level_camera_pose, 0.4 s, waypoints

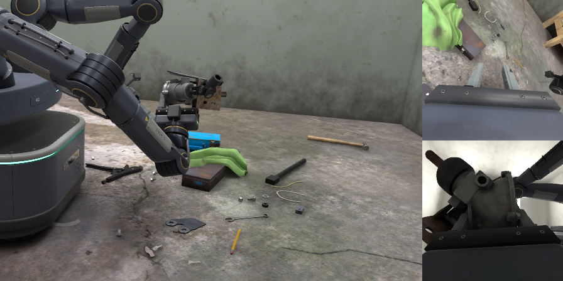R -65 218 1211, 0 -74 67, -97 16 17, 77. L -170 376 1462, 81 56 -19, 16 -53 -83, 40. Camera 612, 3 28 96, 100 -9 0
R484554553500426567403516517077 L457594615581556481516447417040

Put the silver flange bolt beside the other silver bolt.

R484553553498426568403518517067 L457571601589532467513414451040
